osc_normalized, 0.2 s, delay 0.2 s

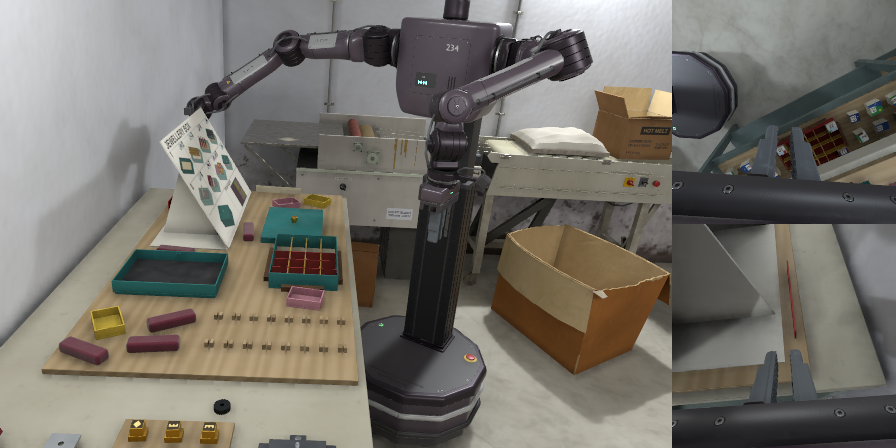R 457 -663 88, 60 37 -71, 53 -85 0, 13. L 556 196 124, 0 0 -100, 100 -1 0, 13. Base. Camera 1621 555 592, -80 -46 -38, -52 85 6

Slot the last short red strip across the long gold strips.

[0.001, 0.002, 0.001, 0.000, 0.000, 0.000, 0.77, 0.002, 0.002, -0.001, 0.000, 0.000, 0.000, 0.77, -0.022, -0.034, 0.018]
